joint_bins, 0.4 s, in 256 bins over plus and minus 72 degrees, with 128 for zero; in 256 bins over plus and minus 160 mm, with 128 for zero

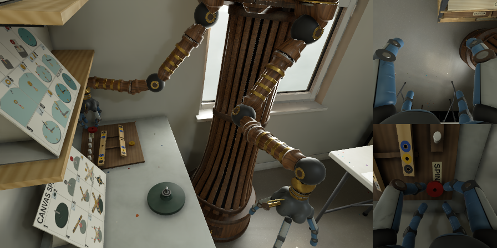R joints 42 31 17 64 -9 -94 28, 495 -778 72, 0 1 -100, 6 -100 -1, 66, tips 0 -43 178, 43 0 179, 0 43 179, -43 0 179. L joints -38 35 80 98 -35 -102 41, 604 406 138, 0 0 -100, 0 -100 0, 195, tips 0 110 179, 110 0 179, 0 -110 179, -110 0 179. Torso joints 555. Base. Camera 1212 302 869, -74 -40 -55, -51 85 7

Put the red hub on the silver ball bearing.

128 128 128 126 128 130 128 87 128 128 128 128 128 128 128 128 128 128 128 128 128 128 128 128 128 128 128 255 128 128 128 128 128 128 128 128 128 128 128 128 128 128 128 128
